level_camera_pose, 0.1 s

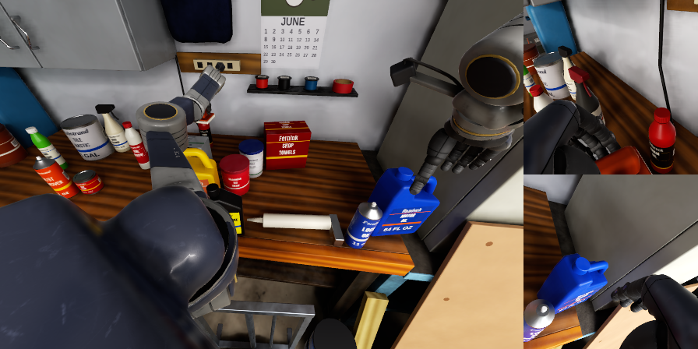R 310 238 277, 0 100 0, 78 0 62, 96, tips 15 -12 123, 21 106 124, 4 106 125, -13 107 122, -28 104 102. L -250 346 824, 5 88 46, 94 12 -33, 19, tips 15 -27 124, 21 -62 125, 4 -60 125, -12 -58 122, -28 -58 109. Camera 1566, 0 65 76, 100 0 0
R577559319500600500578500562096t500500500i500500500m500500500r500500500l500500500 L438586456505588546594512467019t500500500i500500500m500500500r500500500l500500500

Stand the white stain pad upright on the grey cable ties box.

L425587454503588546594513469004t499485496i500508497m500504498r500503499
